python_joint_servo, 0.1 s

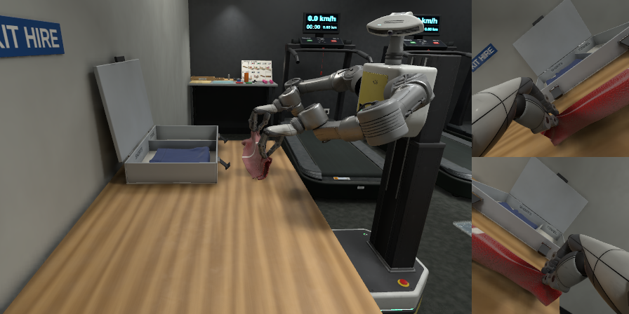R joints 52 63 -74 136 7 -81 94, 591 -189 90, 35 1 -94, 94 0 35, 1, tips 16 37 135, 26 53 135, 10 57 137, -11 51 131. L joints 64 65 -88 136 7 -79 103, 595 178 89, 35 -1 -94, -94 0 -35, 0, tips 17 -40 135, 25 -56 136, 3 -55 136, -11 -51 131. Torso joints 638. Base. Camera 775 1283 479, -6 -94 -34, -100 6 2
right.servo_j([0.907, 1.106, -1.290, 2.379, 0.115, -1.412, 1.637])
right.gripper.move(0.001)
right.move_thumb(0.016, 0.037, 0.135)
right.move_index(0.026, 0.053, 0.135)
right.move_middle(0.010, 0.057, 0.137)
right.move_ring(-0.011, 0.051, 0.131)
left.servo_j([1.118, 1.131, -1.537, 2.370, 0.121, -1.376, 1.801])
left.gripper.move(0.000)
left.move_thumb(0.017, -0.040, 0.135)
left.move_index(0.025, -0.056, 0.136)
left.move_middle(0.003, -0.055, 0.136)
left.move_ring(-0.011, -0.051, 0.131)
torso.move(0.638)
base.move(0.000, 0.000, 0.000)

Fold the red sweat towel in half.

right.servo_j([0.861, 1.102, -1.305, 2.394, 0.029, -1.421, 1.655])
right.gripper.move(0.000)
right.move_thumb(0.021, 0.075, 0.118)
right.move_index(0.019, 0.033, 0.126)
right.move_middle(0.006, 0.042, 0.129)
left.servo_j([1.078, 1.123, -1.554, 2.387, 0.041, -1.407, 1.817])
left.move_thumb(0.022, -0.076, 0.118)
left.move_index(0.020, -0.034, 0.126)
left.move_middle(0.005, -0.043, 0.130)
